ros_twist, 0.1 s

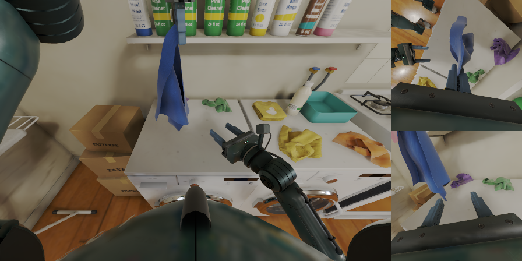R 436 -89 1033, 86 50 -13, 50 -86 -1, 60. L 549 39 1279, 0 -2 -100, 94 33 -1, 2. Base. Head 0 45. Camera 111 0 1356, 71 0 -71, 0 -100 0

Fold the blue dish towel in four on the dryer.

right_twist: {linear: {x: 0.000, y: 0.000, z: 0.000}, angular: {x: 0.00, y: 0.00, z: 0.00}}
right_gripper: {position: 0.060}
left_twist: {linear: {x: 0.001, y: -0.007, z: 0.002}, angular: {x: -0.31, y: -0.12, z: -0.01}}
left_gripper: {position: 0.000}
cmd_vel: {linear: {x: 0.000, y: 0.000}, angular: {z: 0.00}}
head: {pan: 0.00, tilt: 0.00}
